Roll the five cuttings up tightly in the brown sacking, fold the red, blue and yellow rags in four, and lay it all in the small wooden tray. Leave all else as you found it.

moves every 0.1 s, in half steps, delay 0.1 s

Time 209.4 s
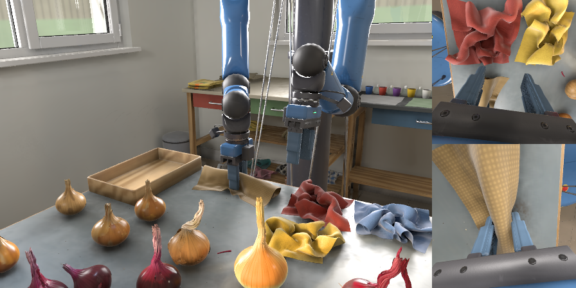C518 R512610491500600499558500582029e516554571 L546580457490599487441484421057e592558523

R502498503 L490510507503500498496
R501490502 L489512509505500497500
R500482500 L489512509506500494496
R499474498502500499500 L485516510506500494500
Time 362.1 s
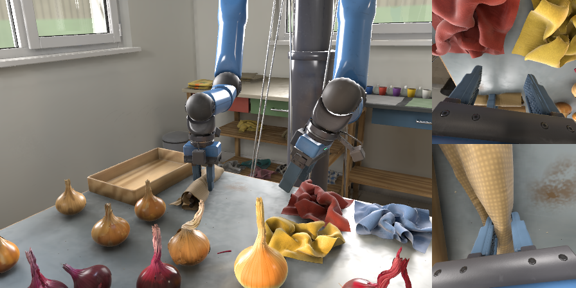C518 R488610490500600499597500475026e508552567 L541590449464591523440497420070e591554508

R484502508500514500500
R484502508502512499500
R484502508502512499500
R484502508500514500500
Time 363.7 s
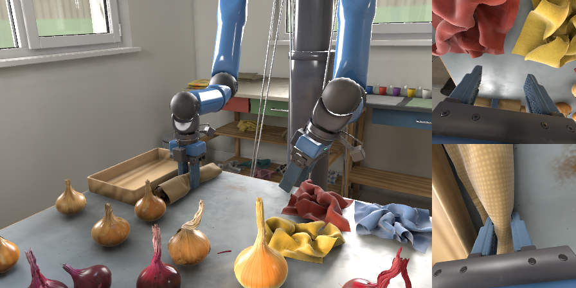C518 R477609495500600501583500445026e505552569 L541590449464591523440497420070e591554508

R492464495500500500497
R490464499500500500497
R484466501
R479470504
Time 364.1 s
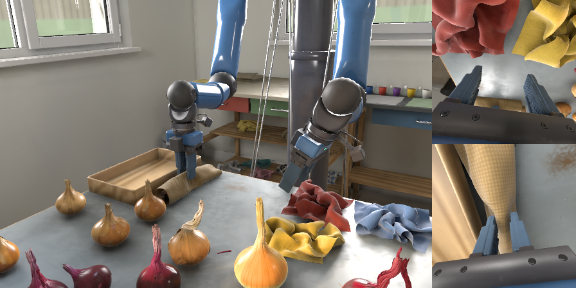C518 R476602494500600500583500444023e504551568 L541590449464591523440497420070e591554508

R475474506500500500497
R472480511
R472486516500500500497
R483494511
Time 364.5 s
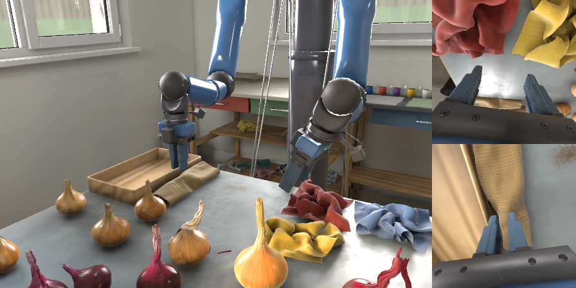C518 R470596495500600500583500444018e501551568 L541590449464591523440497420070e591554508

hold
hold
R519488519495500503507
R537476538490500507516
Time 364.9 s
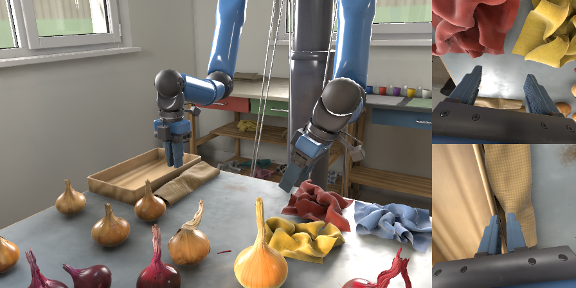C518 R468595497500600500583500444015e501551568 L541590449464591523440497420070e591554508

R545476547489500509500
R545478547488500510522
R545486547489500509500
R543492548489500509507
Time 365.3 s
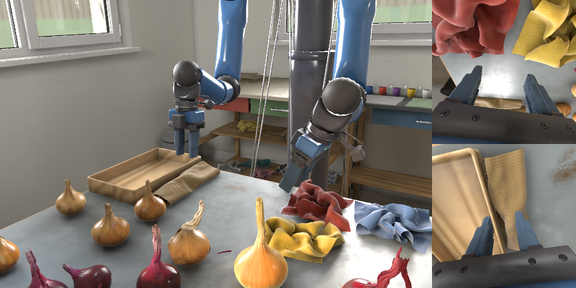C518 R477590506493599491583501444040e508557582 L541590449464591523440497420070e591554508

R543496548488500510500
R546500549485500510508
R547502551483500511500
R547504551484500513507
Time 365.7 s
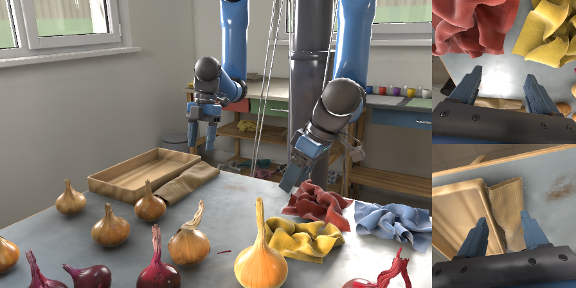C518 R487589517486597481583501444055e516560600 L541590449464591523440497420070e591554508

R547506551484500513500
R548508552484500513508
R549510554486500511500
R544510550485500510500
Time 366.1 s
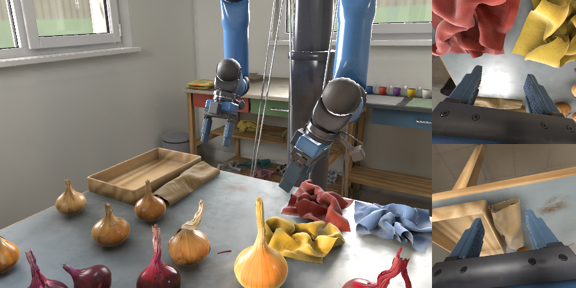C518 R497590528476592469583503444070e519558623 L541590449464591523440497420070e591554508

R525506531490500507500
R508504512
hold
R501500497
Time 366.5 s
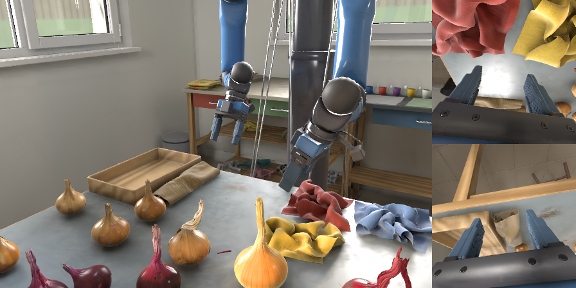C518 R503591536471588462583503444070e516555636 L541590449464591523440497420070e591554508

R497498492502500499500
R478494466508500495500
R459490436517500489500
R452488422520500487500
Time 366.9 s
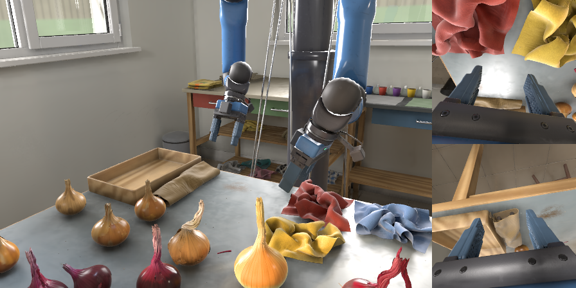C518 R501591532473590465583503444070e518557631 L541590449464591523440497420070e591554508

R453490423523500488500
R454494429521500489500
R456496436520500490500
R460498442518502491500
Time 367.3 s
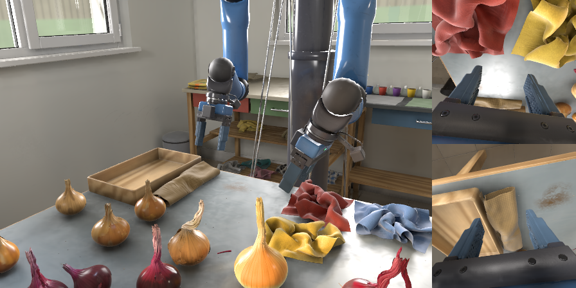C518 R491589515482596480583504444070e517560601 L541590448464591523440497420070e591554508

R464502445515502493503
R464506445511500495500
R464510447511500495500
R466514451513500494500
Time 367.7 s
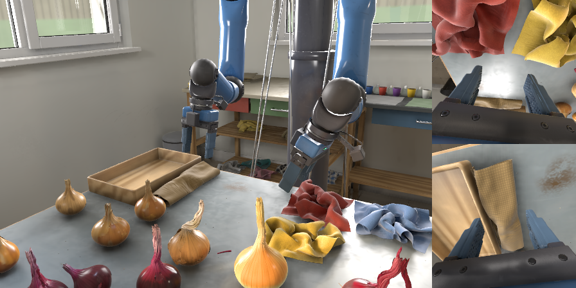C518 R482590503488599492583506444070e510557580 L541590449464591523440497420070e591554508

R468516454511500495500
R472520456511502495500
R476520463511502495500
R484512479
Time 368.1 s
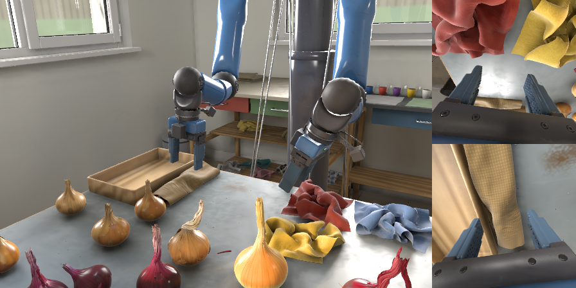C518 R475594492492600502583508445073e504550565 L541590449464591523440497420070e591554508

hold
R501498502500500500500
R501498502
hold
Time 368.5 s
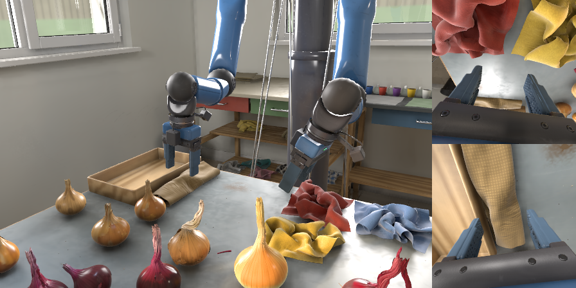C518 R473596489493600505583509445073e503548561 L541590449464591523440497420070e591554508

R500502500
R500514500
R500526500
R501530502
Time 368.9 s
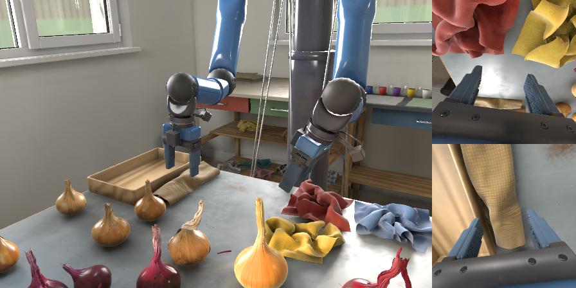C518 R473597489493600505583509445073e503548561 L541590449464591523440497420070e591554508

R501528502
R500528500
R500524500
R500522500
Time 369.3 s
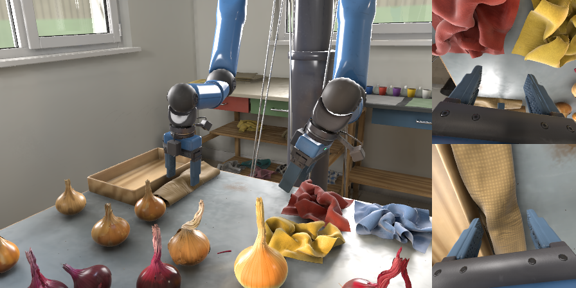C518 R473604489493600506583509445073e503548561 L541590449464591523440497420070e591554508

R500520500
R500516500
R500512500
R500510500
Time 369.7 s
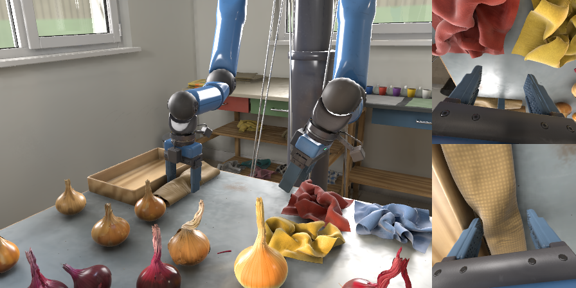C518 R473608489493600506583509445073e503548562 L541590449464591523440497420070e591554508

R500506500500500500497
R500502500499500498500
R502502499496500498500
R504502500496500498500
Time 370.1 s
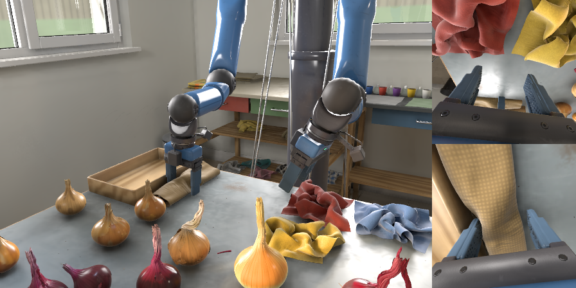C518 R473610489494600505583508445073e503548562 L541590449464591523440497420070e591554508

R506500498498500497497
R506498498498500497500
R505500497498500497500
R508500497497500495500
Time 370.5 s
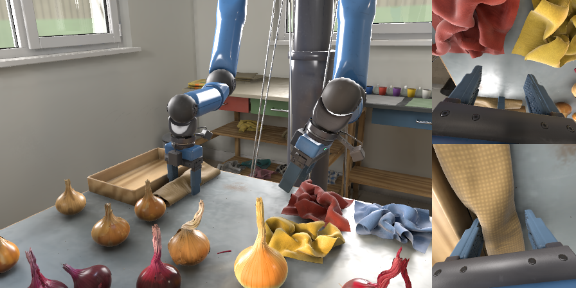C518 R474610489496600503583505444067e503548562 L541590449464591523440497420070e591554508

R508500497497500495497
R506500498498500497500
R506500498498500497497
R506500498
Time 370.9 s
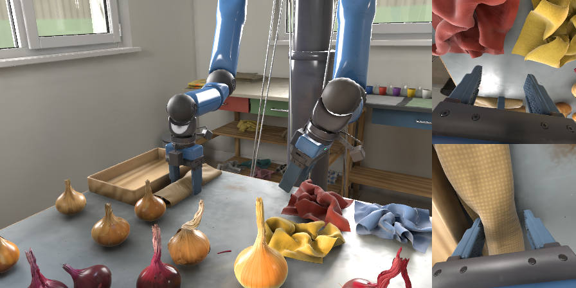C518 R476610488499600501583501444064e503549563 L541590449464591523440497420070e591554508

R506500498
R506500498
R504500500500500500497
R504500500
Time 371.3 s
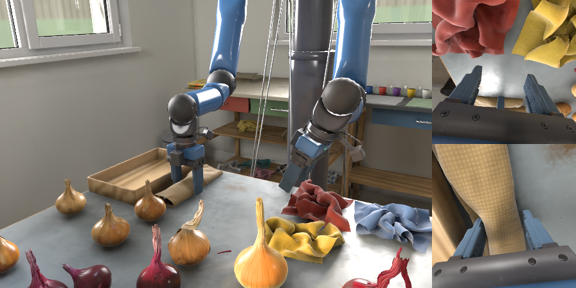C518 R477610488500600500583500444061e503549563 L541590449464591523440497420070e591554508

R503500498500500500497
R503500498
R504500500500500500497
R504500500
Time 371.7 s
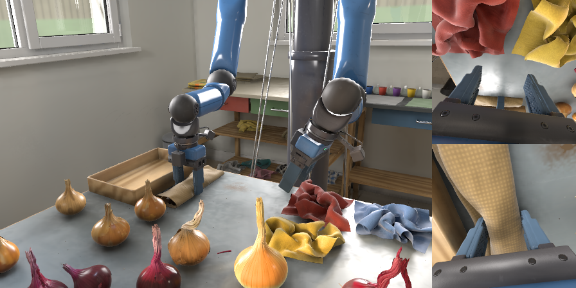C518 R478610487500600500583500444055e503549563 L541590449464591523440497420070e591554508

R504500500500500500497
R504500500
R504500500
R503500498
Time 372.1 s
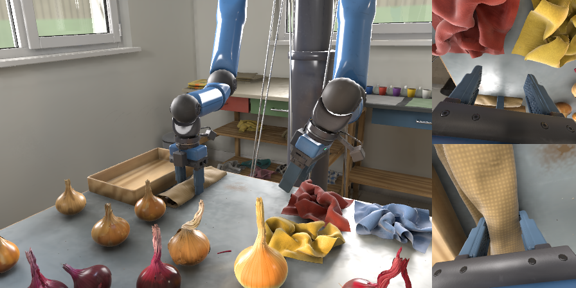C518 R479610487500600500583500445049e504549563 L541590449464591523440497420070e591554508

R503500498500500500497
R504500500500500500508
R504500500500500500497
R504500500
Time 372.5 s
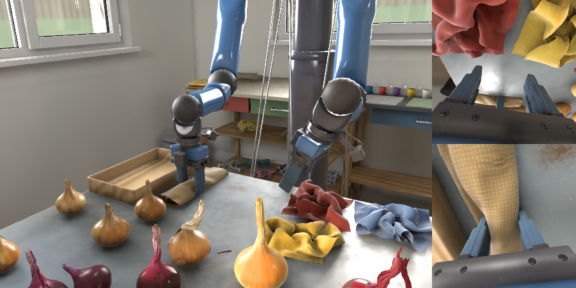C518 R479611487500600500583500444047e504549562 L541590449464591523440497420070e591554508

R504500500
R504500500
hold
hold
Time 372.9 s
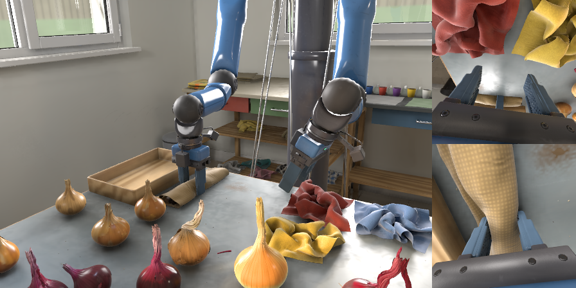C518 R480611487500600500583500444044e504549562 L541590449464591523440497420070e591554508

hold
R509500496500494500500
R519500493500488500497
R521498491499486498509
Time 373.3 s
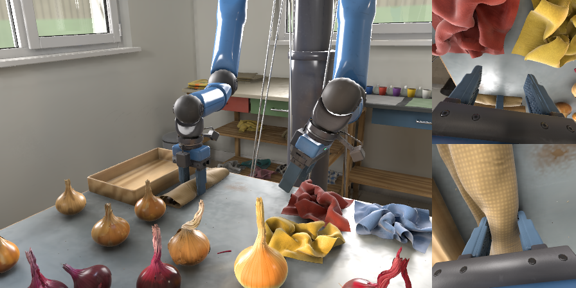C518 R481611486500600501584501446044e504549562 L541590449464591523440497420070e591554508

R519498493499486498500
R518500491500486500500
R518500491500486500497
R519498493500486500509
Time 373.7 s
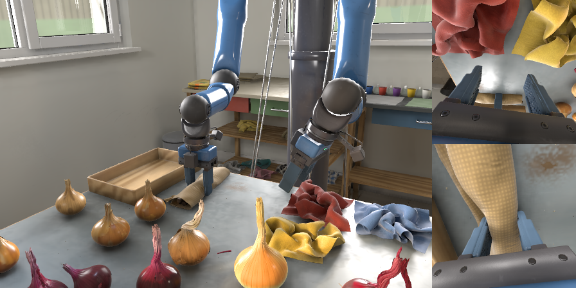C518 R486611484500600500590500456043e506548561 L541590449464591523440497420070e591554508

R519498493500486500508
R518500491500486500500
R516500492500488500500
R516500492498488501500
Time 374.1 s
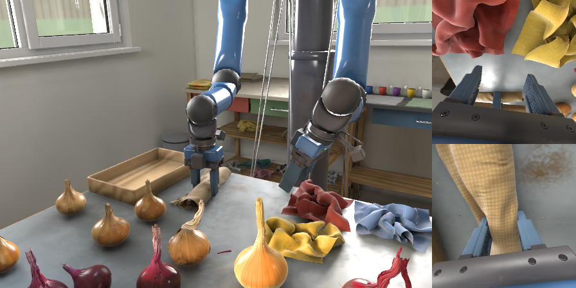C518 R490611483500600501594500466043e507548560 L541590449464591523440497420070e591554508

R518500491498486501500
R518500491500480500500
R516500492500476500500
R516500492499476498500
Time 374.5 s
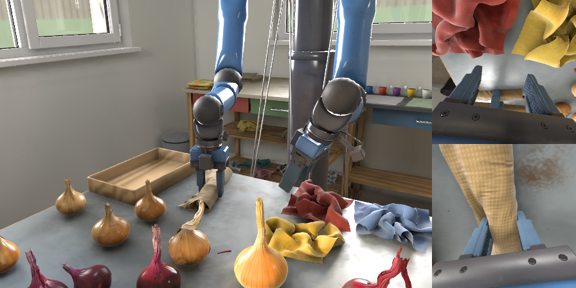C518 R493611481499600500597501477042e509547559 L541590449464591523440497420070e591554508

R518500491500474500500
R518500491500474500500
R518498491500476500500
R516498492500476500500
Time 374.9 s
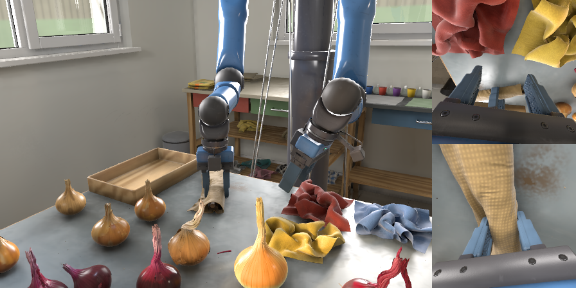C518 R497611479500600500600500497042e510547557 L541590449464591523440497420070e591554508

R516500492500474500500
R515500493500474500500
R512500492500474500500
R512500492500474500500
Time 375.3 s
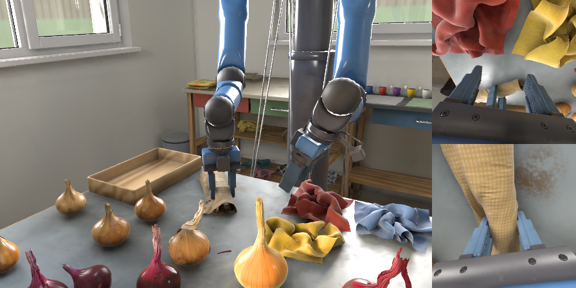C518 R501611477500600500599500517042e511546556 L541590449464591523440497420070e591554508

R510500493500476500500
R508500495500476500500
R507498496500476500500
R508498497500476500500
